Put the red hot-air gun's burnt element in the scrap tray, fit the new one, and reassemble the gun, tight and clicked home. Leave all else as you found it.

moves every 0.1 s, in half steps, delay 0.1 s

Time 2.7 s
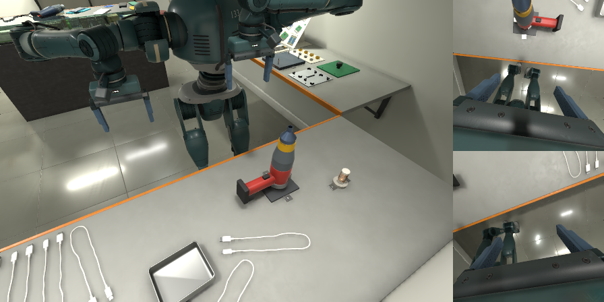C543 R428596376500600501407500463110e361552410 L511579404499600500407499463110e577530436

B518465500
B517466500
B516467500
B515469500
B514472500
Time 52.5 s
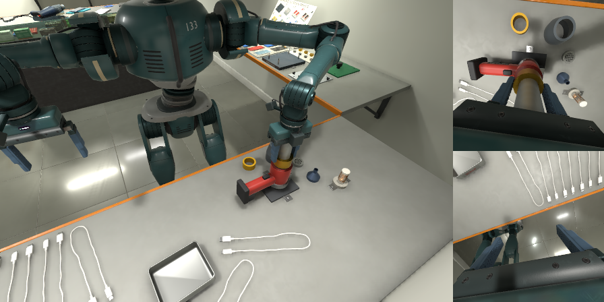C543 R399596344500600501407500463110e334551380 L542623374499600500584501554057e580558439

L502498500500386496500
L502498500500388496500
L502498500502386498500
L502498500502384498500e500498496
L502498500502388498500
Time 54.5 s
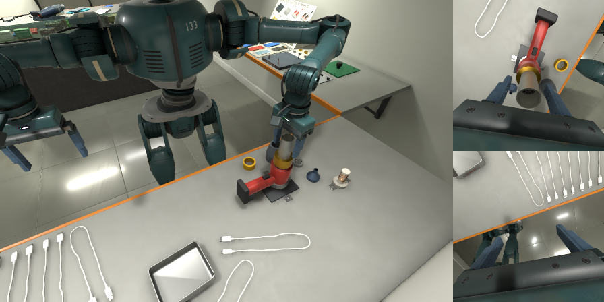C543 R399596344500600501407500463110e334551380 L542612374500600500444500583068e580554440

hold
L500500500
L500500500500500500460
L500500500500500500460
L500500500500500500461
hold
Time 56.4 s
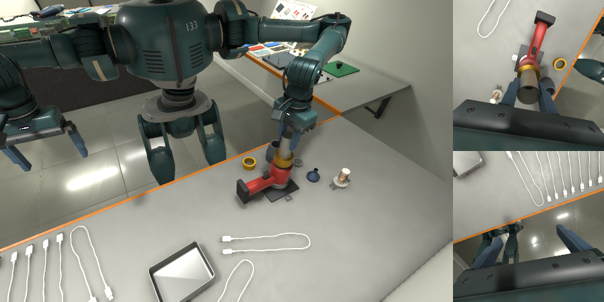C543 R399596344500600501407500463110e334551380 L542609374500600501448500585036e580553440

L498408500500606500500
L496396500500604500500
L484392500500606502500e488458486
L466394502500608502500e484456480
L442404504500608500500e476450470
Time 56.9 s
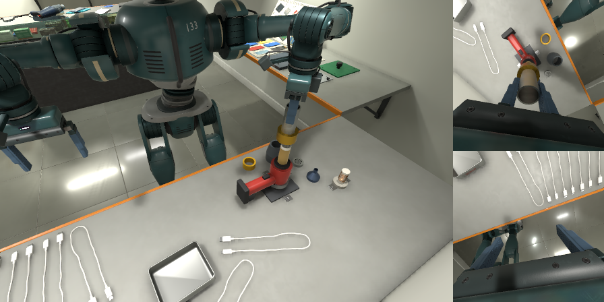C543 R399596344500600501407500463110e334551380 L540583374500600500543500590036e579545438

L426424506500606500500e472448466
L416466506500606500500e474470460
L414512506500606500500e478498456
L426558506502608502500
L446588504502604502500
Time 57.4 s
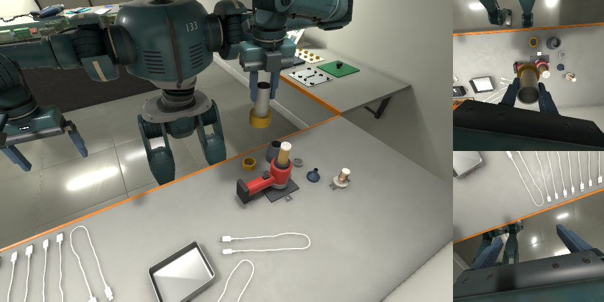C543 R399596344500600501407500463110e334551380 L518573376501600500599499511036e572536428

L462604504500606502500
L474608504500606502500
L482612504500608500500e500556488
L486610502500606500500
L490610502502608500500
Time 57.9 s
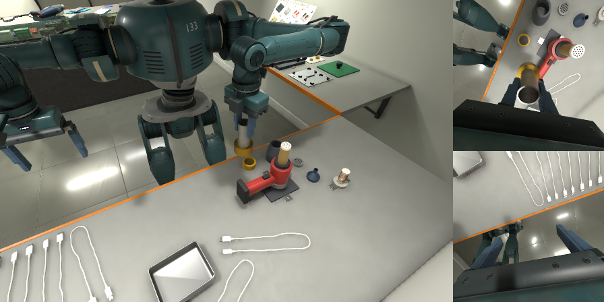C543 R399596344500600501407500463110e334551380 L510606377500600500554499416036e571554421

L494608502502606500500
L496610502502608502500
L496606502500606502500
L498592502500606500500
L500574502502604500500
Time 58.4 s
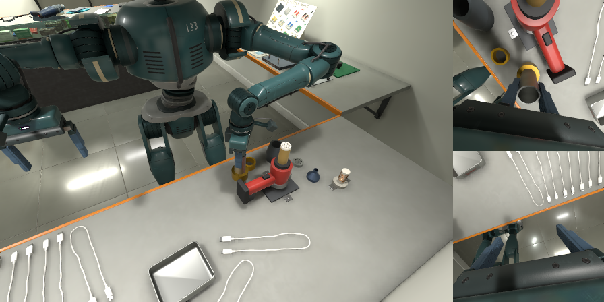C543 R399596344500600501407500463110e334551380 L508635377500600500458500409036e570569420

L500550500502586500500
L500528500500562500500
L500512500500536500500
hold
hold
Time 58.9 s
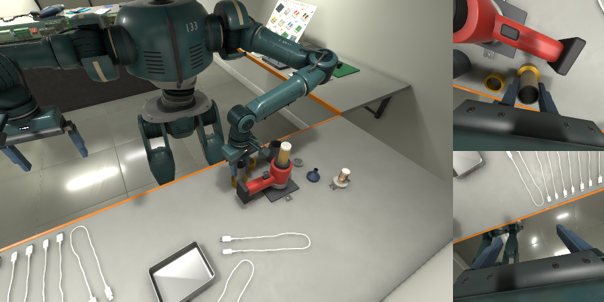C543 R399596344500600501407500463110e334551380 L508643377500600500420500440036e569571419

hold
L500500500500500500512
hold
hold
hold
L500478500
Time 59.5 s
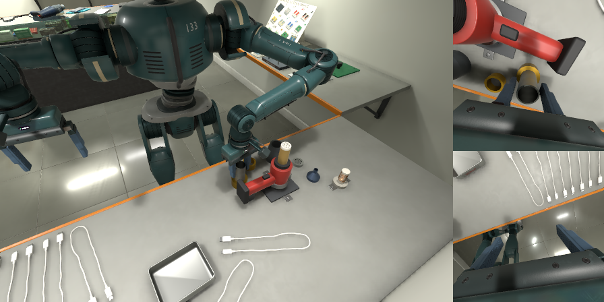C543 R399596344500600501407500463110e334551380 L508643377500600500420500440048e569571419

L500436500500498502500
L502406500
L508398500
L518400498500500500497
L532402496
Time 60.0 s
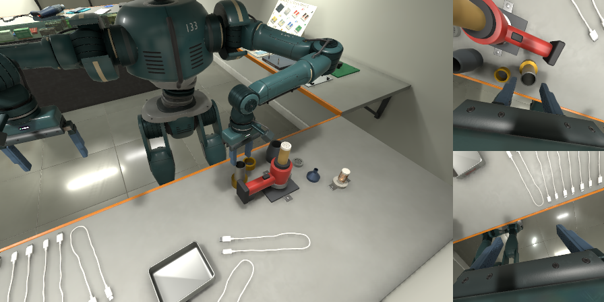C543 R399596344500600501407500463110e334551380 L510623377500600500420499440048e572560422

L552412496
L570430494
L586450492
L596476492e522488552
L594502492e520496550
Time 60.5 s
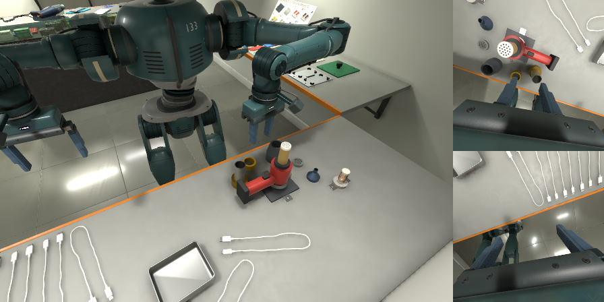C543 R399596344500600501407500463110e334551380 L525604376499600500420499440045e577554431

L576528494
L552552496
L524570498
L504560500
L498528500
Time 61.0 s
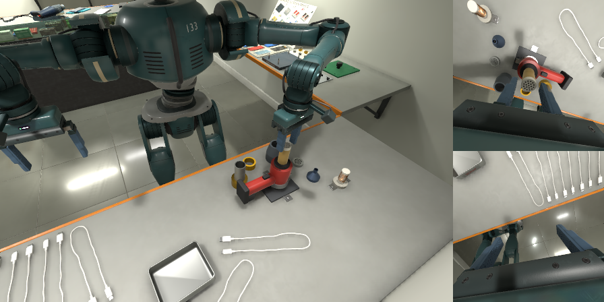C543 R399596344500600501407500463110e334551380 L542613374499600500420499440045e580557440

hold
L500500500
L500500500500500500481
hold
hold
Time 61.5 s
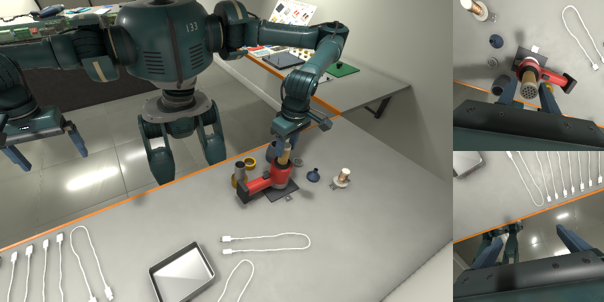C543 R399596344500600501407500463110e334551380 L542617374500600500420500440039e580559440

hold
hold
hold
L500500500500500500496
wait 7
L500474500
L500446500
L500422500
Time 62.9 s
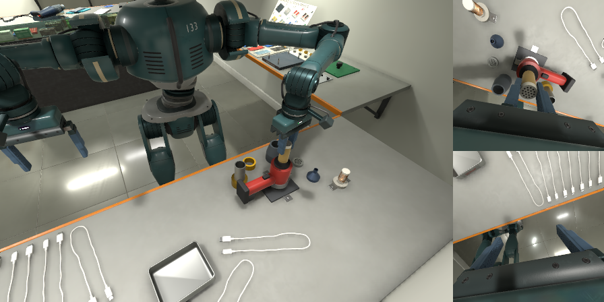C543 R399596344500600501407500463110e334551380 L542613374500600500420500440029e580558440

L500414496
L496422476
L492444454
L486486430
L484524416e466496430
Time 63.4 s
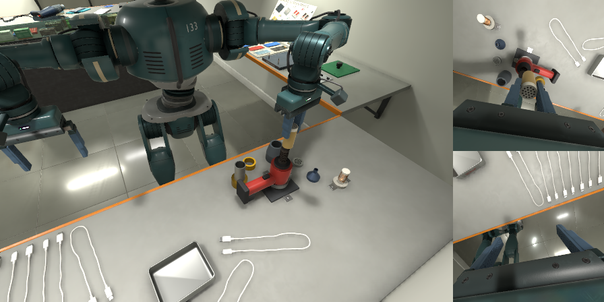C543 R399596344500600501407500463110e334551380 L540595365499600500420500440029e576551431

L486554418e466512434
L488570430
L490586442
L492592452498500498500
L494596464
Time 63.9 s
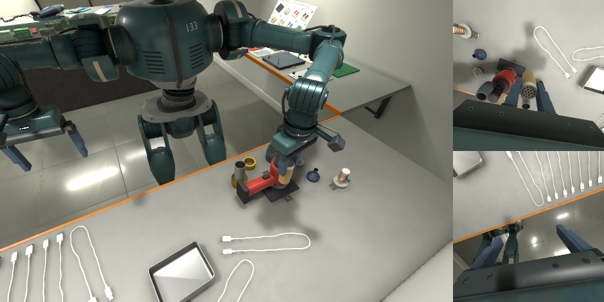C543 R399596344500600501407500463110e334551380 L537612348500600501420500439029e569556418

L496602474
L498604482
L498600490498502500500
L498590496
L500574498
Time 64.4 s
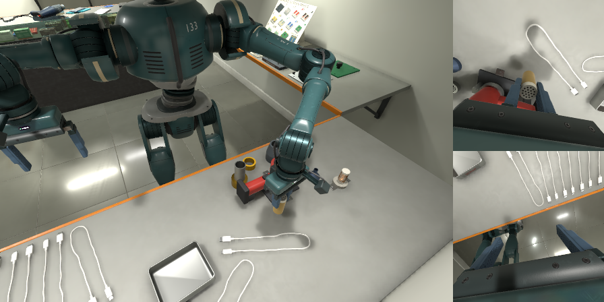C543 R399596344500600501407500463110e334551380 L536639342500600500420500440029e564568412

L502548500
L500528502
L500512500
hold
hold
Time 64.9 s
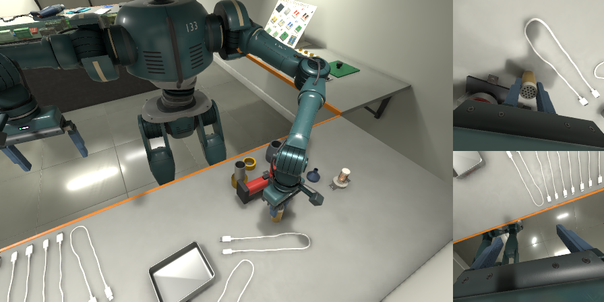C543 R399596344500600501407500463110e334551380 L536648342500600500420500440029e561574411

L500500500500500500512
hold
hold
hold
L500496500
L500466500
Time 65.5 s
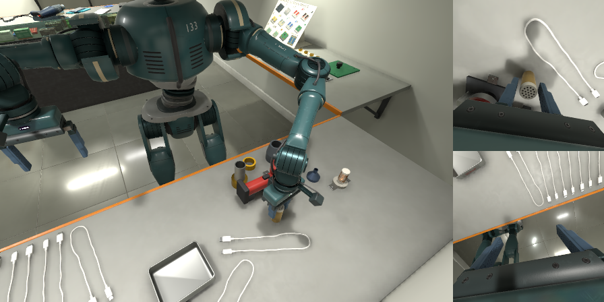C543 R399596344500600501407500463110e334551380 L536648342500600500420500440041e561574411

L500432500
L500406504
L502396512
L506396524
L508400536e528446530
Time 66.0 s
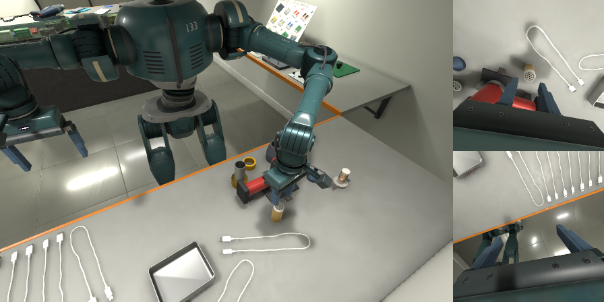C543 R399596344500600501407500463110e334551380 L536629343500600499420500440041e565565413

L510408554
L512420570
L516444586
L518470596
L516510586
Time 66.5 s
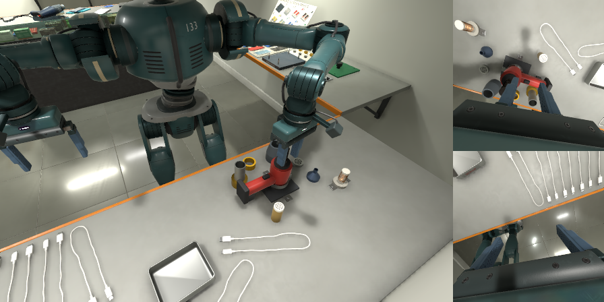C543 R399596344500600501407500463110e334551380 L540606362500600499420500440041e577554432

L512544568
L506562538
L502558512
L500546502
L500532500
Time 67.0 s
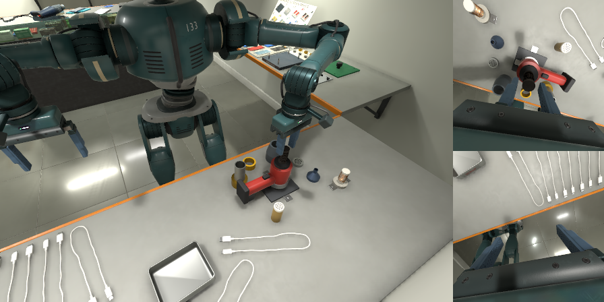C543 R399596344500600501407500463110e334551380 L542616374500600499420500440041e580559440

L500518500
hold
hold
L500500500500500500473
hold
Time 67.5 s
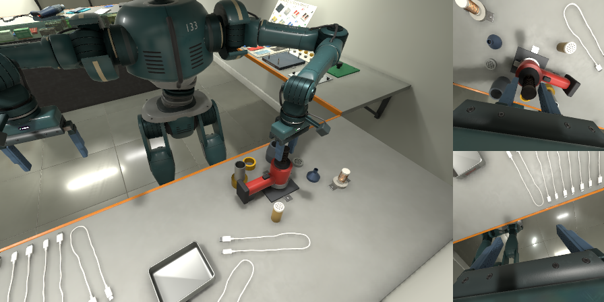C543 R399596344500600501407500463110e334551380 L542621374500600500420500440041e580560440

hold
hold
hold
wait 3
L500492500
L500486500
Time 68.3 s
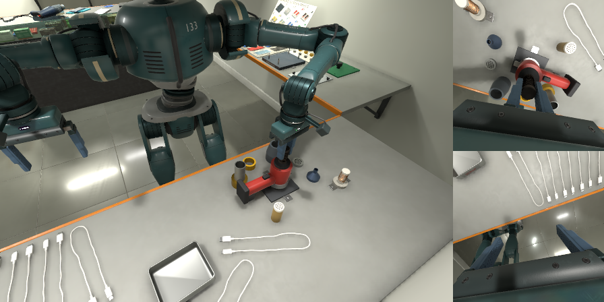C543 R399596344500600501407500463110e334551380 L542621374500600500420500440025e580560440

L500486500
L500484500
L500470500
L496458496498500500500
L478456476488500504500
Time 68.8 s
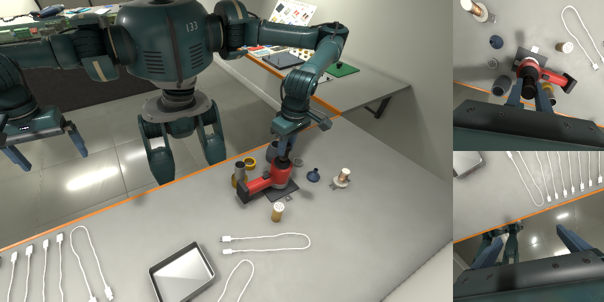C543 R399596344500600501407500463110e334551380 L542614374500600499420500440025e580558440

L454462454476500506500e492484480
L434478436474500506500
L420492422476500506500
L416502418478498506500
L416508420480500504500
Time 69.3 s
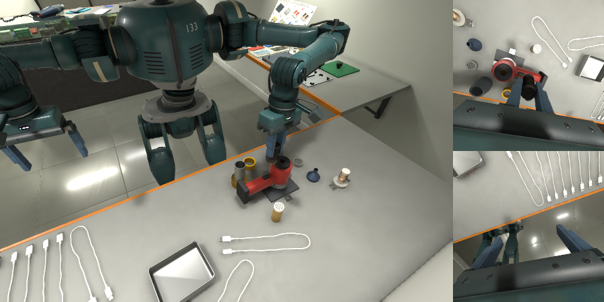C543 R399596344500600501407500463110e334551380 L526608358495598480420484442025e575557427

L418514422482500504500
L416518420484500504500
L418522422484500504500
L416524422482500504500
L418528422482500504500
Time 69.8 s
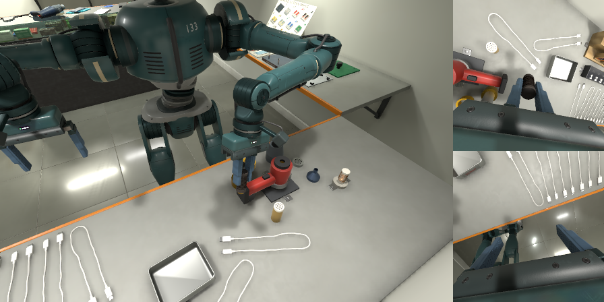C543 R399596344500600501407500463110e334551380 L503612337492593465421473445025e560561407

L420530422482500502500
L422536424482500504500
L422540426480500504500
L424550428478500504500
L432556434478500504500
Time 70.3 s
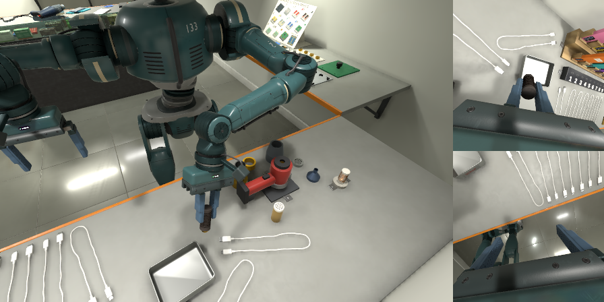C543 R399596344500600501407500463110e334551380 L481622316489586450422461450025e540570394

L450558450478500506500
L470556468478500504500
L488536486486500502500
L498516496
hold
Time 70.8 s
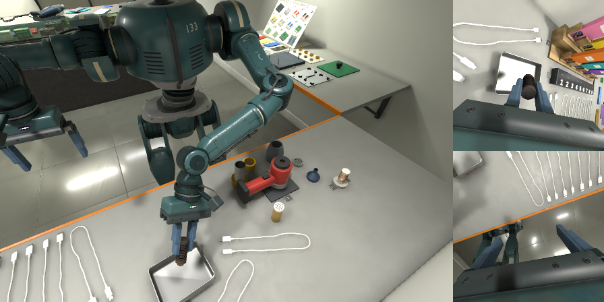C543 R399596344500600501407500463110e334551380 L471634307486577437424451457025e533578393

hold
hold
hold
L496516486
L492532474
L490542470
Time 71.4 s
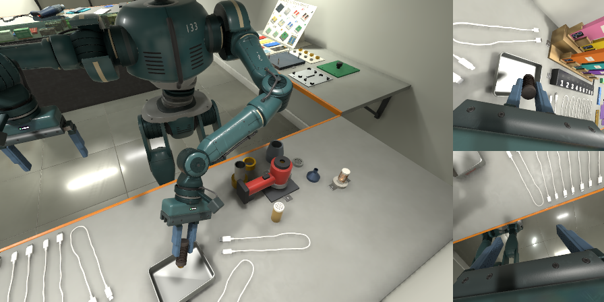C543 R399595344500600501407500463110e334551380 L471635305486577437424451457025e531579392

L492544472
L494546480
L496542486
L498532494
L500518498
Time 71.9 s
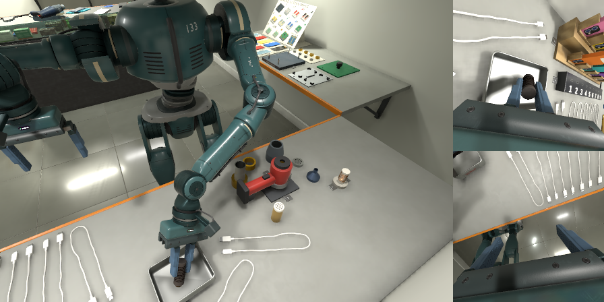C543 R399596344500600501407500463110e334551380 L469648299486577438424451457025e520585391

L500508500
hold
hold
L500502500500500500517
hold
